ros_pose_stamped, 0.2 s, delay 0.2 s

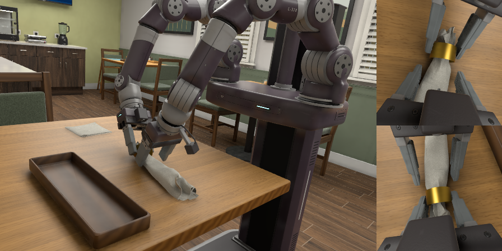R 449 -114 28, 13 65 -75, 99 -1 16, 48. L 451 -56 26, -1 -49 -87, -100 1 1, 68. Base. Camera 898 559 332, -66 -71 -26, -75 65 10
right_pose: {position: {x: 0.4494, y: -0.1142, z: 0.0279}, orientation: {x: -0.644, y: -0.679, z: -0.297, w: 0.188}}
right_gripper: {position: 0.0478}
left_pose: {position: {x: 0.4510, y: -0.0562, z: 0.0263}, orientation: {x: 0.683, y: -0.684, z: 0.176, w: 0.186}}
left_gripper: {position: 0.0678}
base: {forward: 0.0000, left: 0.0000, turn_left: 0.000}

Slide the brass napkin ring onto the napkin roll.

right_pose: {position: {x: 0.4495, y: -0.1148, z: 0.0281}, orientation: {x: -0.645, y: -0.680, z: -0.296, w: 0.185}}
right_gripper: {position: 0.0658}
left_pose: {position: {x: 0.4510, y: -0.0570, z: 0.0263}, orientation: {x: 0.683, y: -0.684, z: 0.176, w: 0.185}}
